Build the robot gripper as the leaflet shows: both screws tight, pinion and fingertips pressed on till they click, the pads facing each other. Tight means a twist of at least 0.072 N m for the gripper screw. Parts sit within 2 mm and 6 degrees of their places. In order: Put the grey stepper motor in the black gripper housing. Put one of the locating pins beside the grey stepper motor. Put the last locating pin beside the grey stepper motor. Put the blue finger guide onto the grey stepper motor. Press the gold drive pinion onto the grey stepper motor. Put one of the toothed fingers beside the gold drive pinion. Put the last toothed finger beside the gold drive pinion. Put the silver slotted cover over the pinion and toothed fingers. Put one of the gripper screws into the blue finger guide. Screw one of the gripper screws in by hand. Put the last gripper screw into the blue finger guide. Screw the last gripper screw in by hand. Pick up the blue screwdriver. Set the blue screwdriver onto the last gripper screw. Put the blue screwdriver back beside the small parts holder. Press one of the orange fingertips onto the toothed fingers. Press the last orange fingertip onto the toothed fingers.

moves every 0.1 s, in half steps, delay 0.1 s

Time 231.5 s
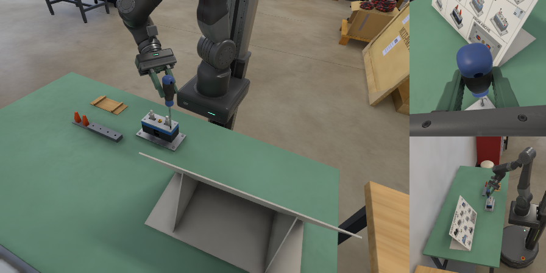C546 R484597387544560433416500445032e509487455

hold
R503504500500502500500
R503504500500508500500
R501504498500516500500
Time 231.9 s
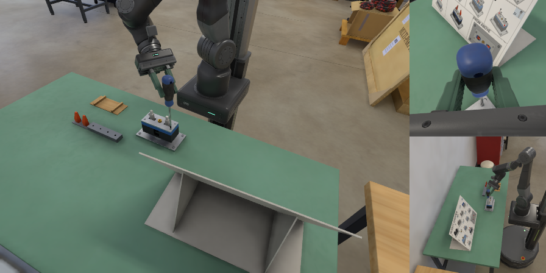C546 R484597387543560432416500446032e509487455

R501504498503522500500
R500504500503526500500
R500504500501532498500
R500504500501534498500
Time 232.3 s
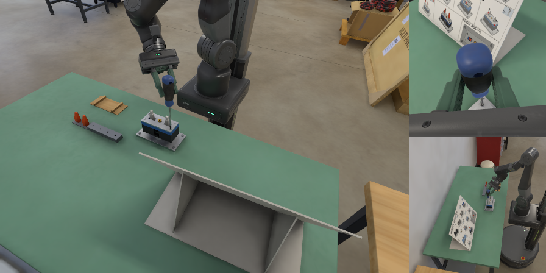C546 R484597387531559426408500461032e515486460

R500504500503534500500
R498504499503534500500
R498504499503532500500
R500504500501530498500
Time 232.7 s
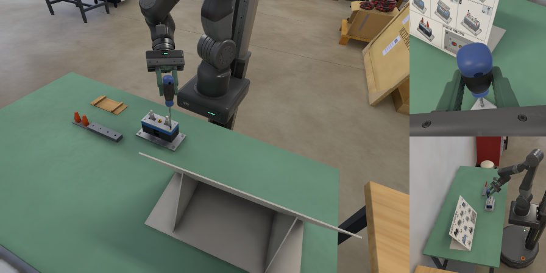C546 R483597387513559420401499484032e523486466

R499504502502526497500
R499504502502518497500
R500504500502512497500
hold
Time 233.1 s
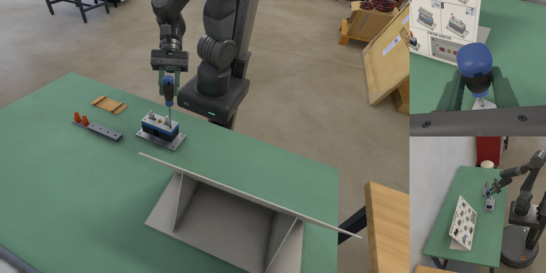C546 R483597387501559419400500499032e527486469

R502504501503504500500
hold
hold
hold
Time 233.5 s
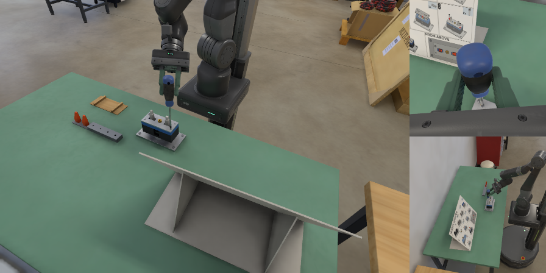C546 R483597387500560420400499500032e527486470

R500492500
R502482504
R518476526
R533472556497498498500
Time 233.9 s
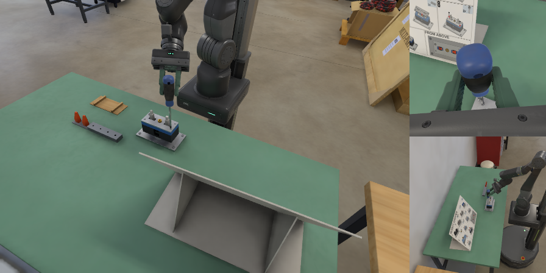C546 R484595389500561421400500501032e532487475

R530484587500484500500
R509490596504472501500
R466496577503464500500
R428500551501458498500
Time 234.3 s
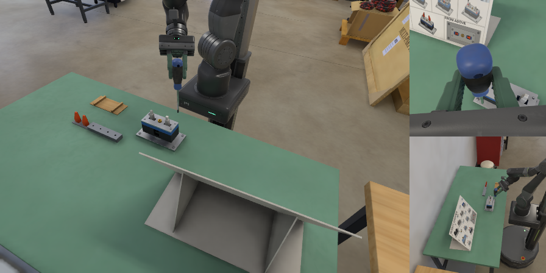C546 R486592407513561422401500483032e540488473

R405506522498460499500
R408508500497466498500
R426510483497478498500
R446510475497488500500
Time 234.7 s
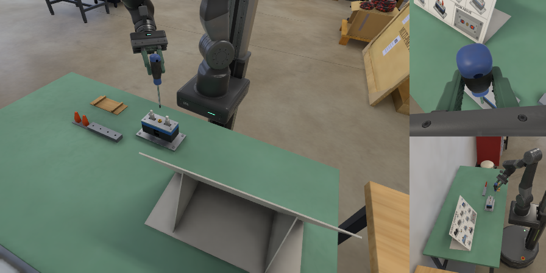C546 R467593409533560427408501460032e509487461

R468508476499494502500
R482504484
R492502491
hold
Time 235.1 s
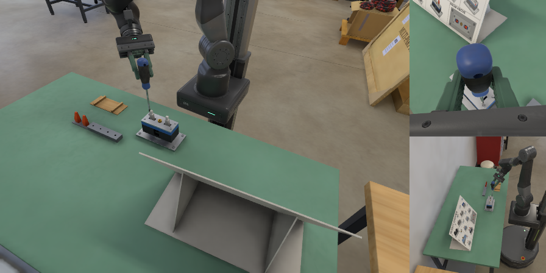C546 R462595405535560428410500457032e502488458

hold
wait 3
R502502501502500501500
R502506501503498502500
R503508500
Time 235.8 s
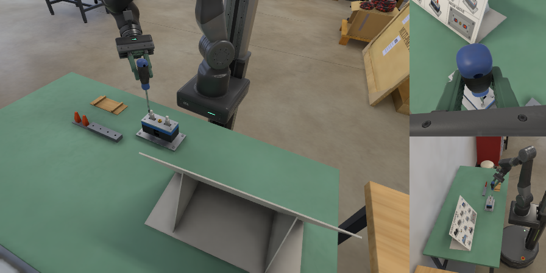C546 R462595405534561428410500457032e502488458

R501508498
R500506500
R502504501
R503504500
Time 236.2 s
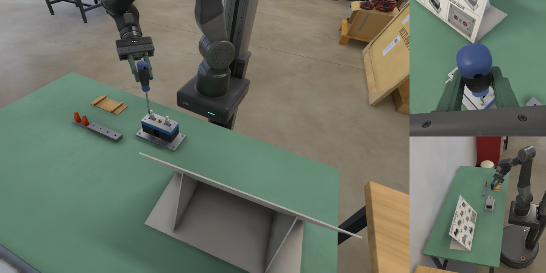C546 R462597405534561429410500457032e501488457

R501504498
hold
hold
hold
R501502498500504500500
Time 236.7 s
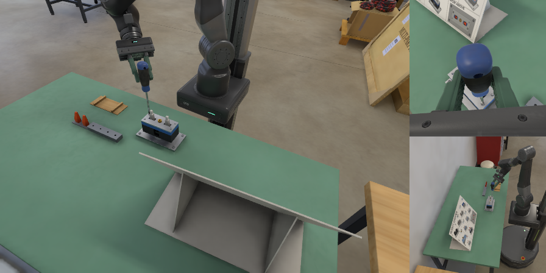C546 R462597405535561429410500457032e501488457

R501502498500508500500
R501502498500514500500
R501502498500522500500
R501502498500528500500
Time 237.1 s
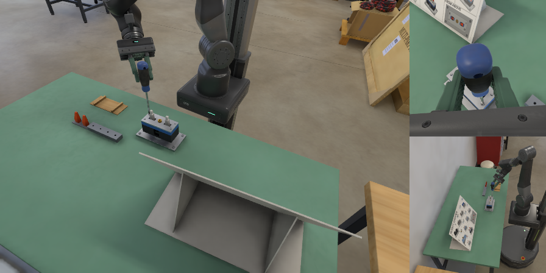C546 R462597405529561426407500464032e504488459

R500502500501530498500
R498502499501532498500
R500502500501532498500
R500502500503530500500
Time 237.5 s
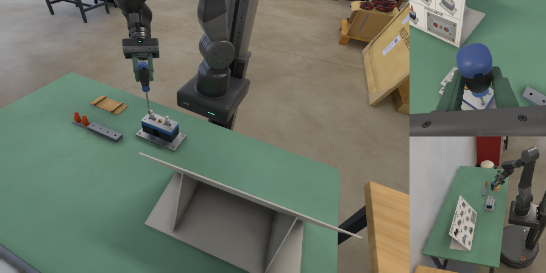C546 R462597405513560421401500484032e512487461

R500502500503524500500
R500502500501516498500
R500502500501512498500
hold
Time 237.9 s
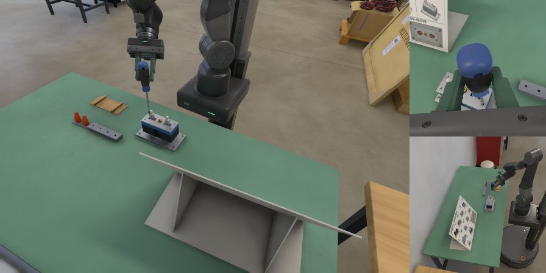C546 R462597405501560420400500499032e517486463

hold
hold
R500492500
R498482499503502500500
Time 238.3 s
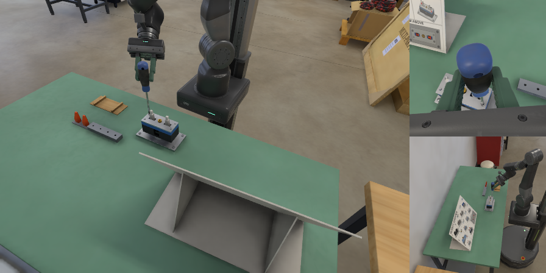C546 R462597405500561421400500500032e518486463

R489472495510498510500
R478464489516492522500
R469482485528486533500
R458496476534484538500
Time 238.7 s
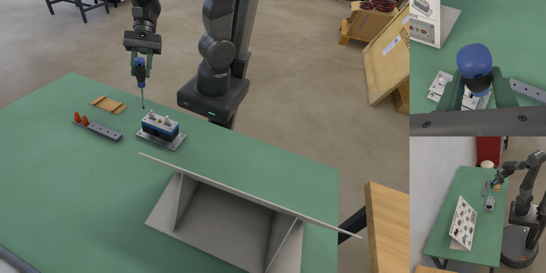C546 R457592403495571430401487493032e525486466

R455504474538480540500
R453508476540478540500
R452512474542476538500
R453518473543476536500
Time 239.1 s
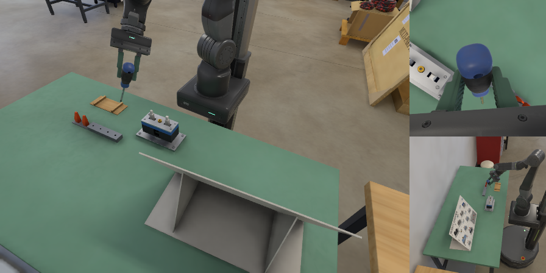C546 R447594397483586451411465470032e520486463

R453526473545476533500
R455530474546474532500
R453538476546472529500
R455544477548472526500
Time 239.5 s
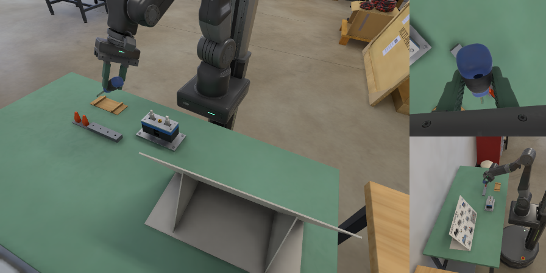C546 R437600391469592477429461442032e510488450

R455556477549474524500
R455566477551474522500
R455582480549474518500
R457592481547476514500
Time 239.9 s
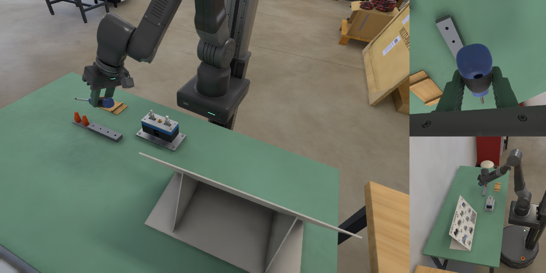C546 R427614386456590503448478418032e497495428

R465600487541482512500
R476604489531486508500
R484598495521490505500
R490588500513494502500
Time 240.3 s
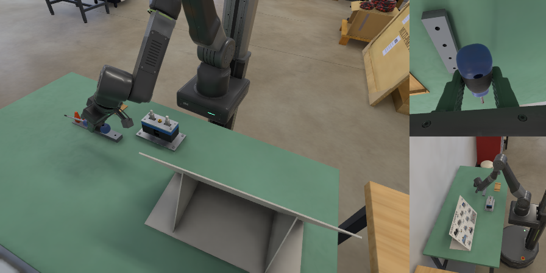C546 R421636382450584519459496409032e485510407

R496570502509496502500
R499554502
R502536501
R502522501
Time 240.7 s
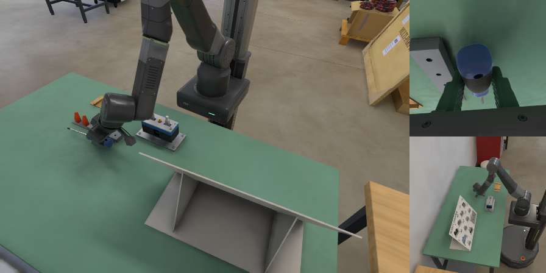C546 R420648382449583522460500408032e479519400

R500510503
R500502503
hold
hold
hold
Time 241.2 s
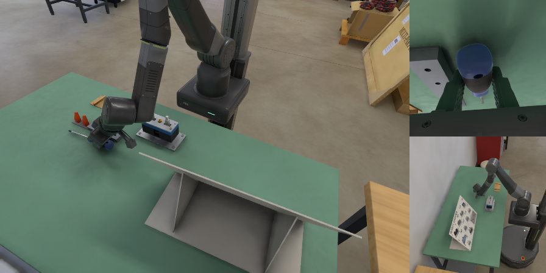C546 R420650382449583522460499408032e478520399

hold
hold
hold
R502496501
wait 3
R502500501
R502504501
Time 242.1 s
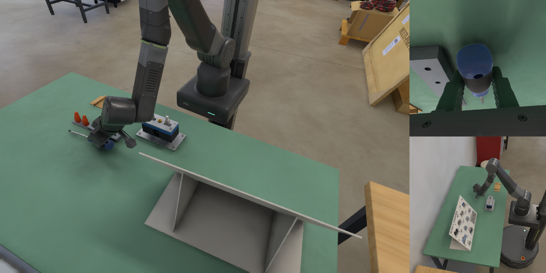C546 R420650382449583522460500408032e478520399

R502506501
R502506501
R502504501
hold
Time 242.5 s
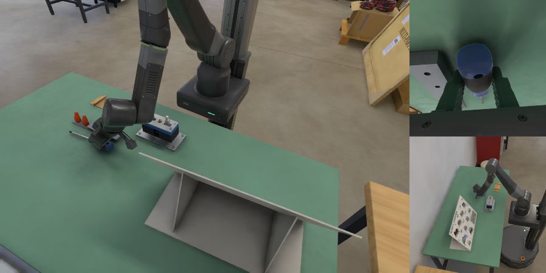C546 R420651382449583522460500408032e477521398

hold
R500500503500500500518
hold
hold
hold
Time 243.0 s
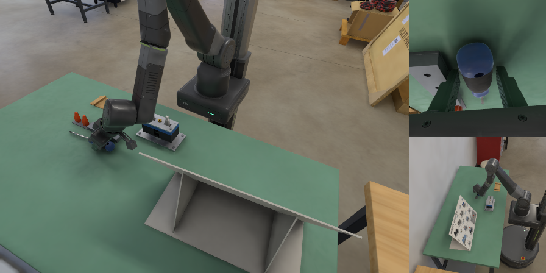C546 R420651382449583522460500408050e477521398

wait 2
R502486501
R502472501
R496452505502494497500
R492440511506486492472
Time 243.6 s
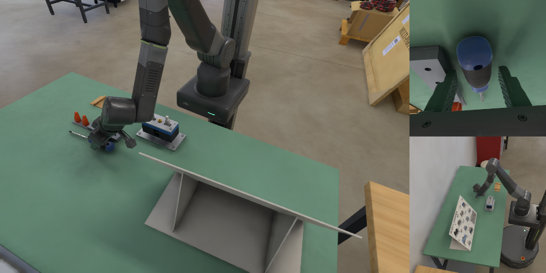C546 R420648383449583522461500408050e479517401

R478446523510472483500
R465464534516458472500
R459478539518450469500
R459484539515446469500
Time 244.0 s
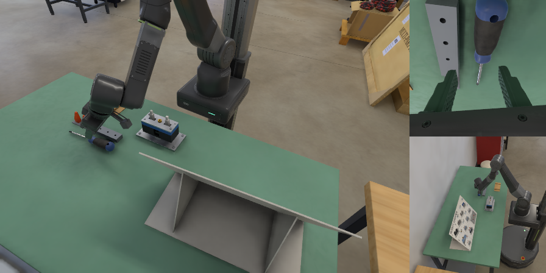C546 R414638388458589518485513402031e478511412

R460488540513444469500
R459490542511442471500
R458494541510442473500
R460496540507442473500
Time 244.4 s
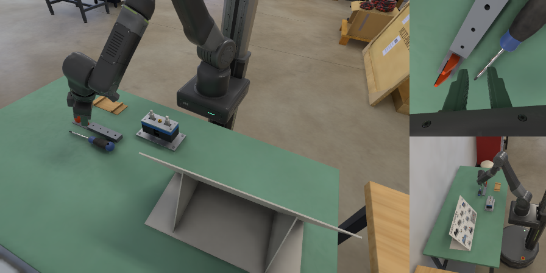C546 R405636397472595511530519406022e472510419

R460498540505440474500
R460500540502440474500
R463504537499444477500
R468504533497450480500
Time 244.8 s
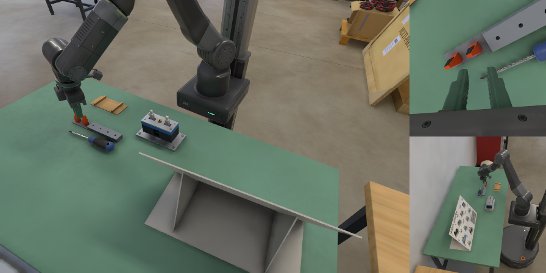C546 R395636405488599504569511429022e463513425

R474506528496458485500
R481506523498466489500
R488508513499478492500
R494508508498488496500
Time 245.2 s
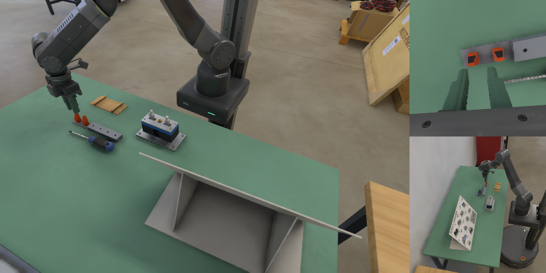C546 R390638410499600500588501452022e456516428

R498504506
R500500503500498500500
hold
hold
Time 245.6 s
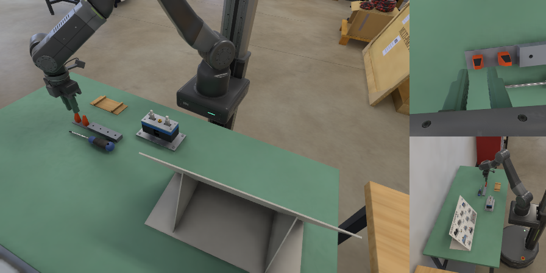C546 R389639411500600500589500455022e455517429

hold
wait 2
R506498499
hold
hold
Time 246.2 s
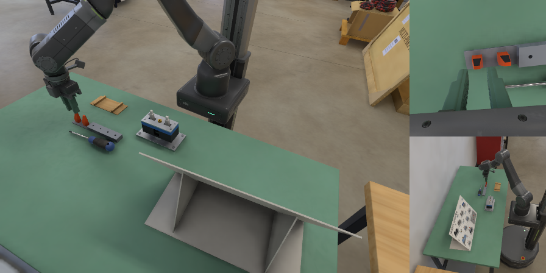C546 R389639411500600500589500455022e455517428

hold
R502502501500498500500
R502510501500496500500
R502522501500496500500
R502532501
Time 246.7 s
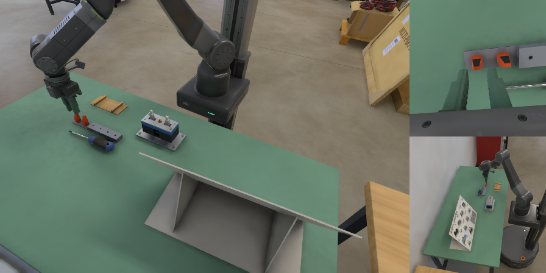C546 R389641411500600500590500457022e454518428

R502534501
R502534501
R504530501
R504522501
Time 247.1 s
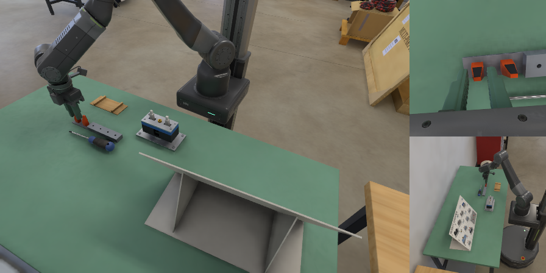C546 R389648411501600500590499457022e451523426

R502514501
R502508501
hold
hold
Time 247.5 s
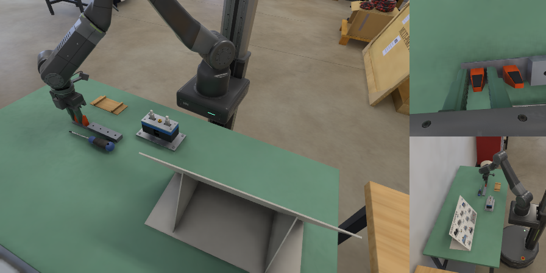C546 R389652411501600500590499457022e450524425

R503498500499498502478
hold
R502498501500500500500
hold
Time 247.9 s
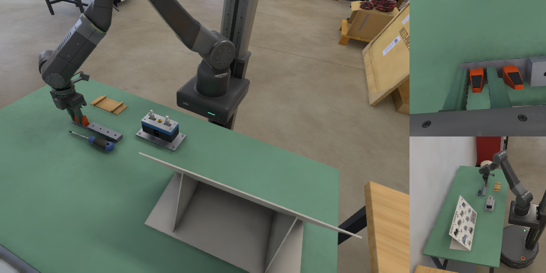C546 R389652411500600499591500458015e450524425

hold
hold
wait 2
R503486500
R504472501
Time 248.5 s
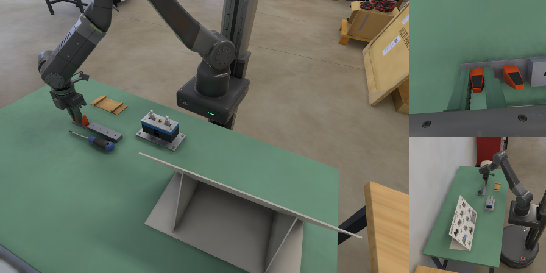C546 R389651411500600500591500458015e450523426

R507450500502502501500
R513432499500506500500
R530414497500516500500
R548408496500528500500
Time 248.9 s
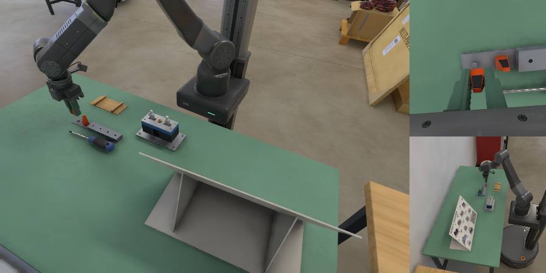C546 R392637411500600500588500452015e458515429

R570412492500540500500
R584424490500548500500
R595436488501556498500
R604450487500560497500
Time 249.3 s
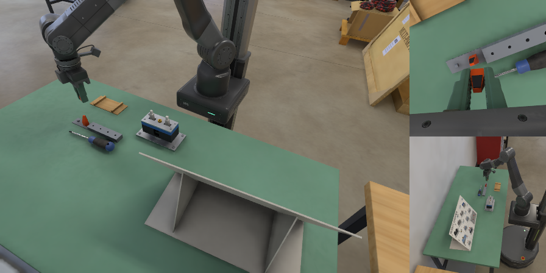C546 R409621408499600500566501425015e476502433

R607462487498562499500
R607470487500562500500
R608480488501562498500
R608488488498562499500
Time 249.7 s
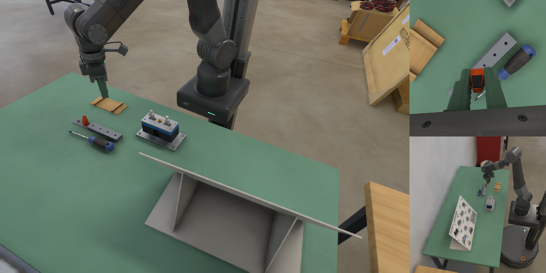C546 R432614405499600500525501403015e493493438

R605496488498562499500
R604502487498560499500
R597510487500556500500
R585518488500552500500
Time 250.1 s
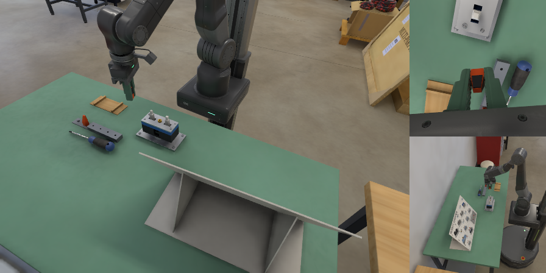C546 R454614402499600500481500402015e505490443

R568526493498542499500
R549530494500530497500
R528526496500516497500
R511520498500506500500
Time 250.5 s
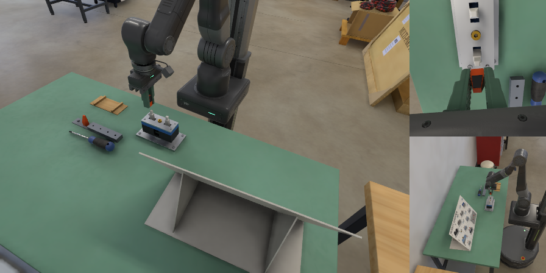C546 R465620401500600500459500409015e508490441

R504510501
hold
hold
hold
hold
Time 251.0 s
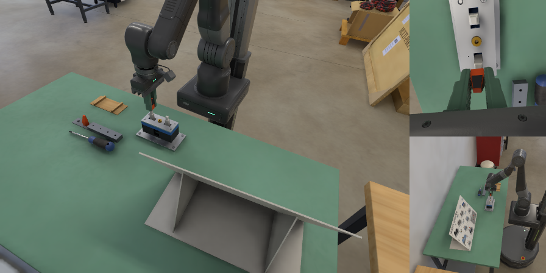C546 R465622401499600500458500409015e507490440

hold
hold
R497500500
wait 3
R502502501
R502506501
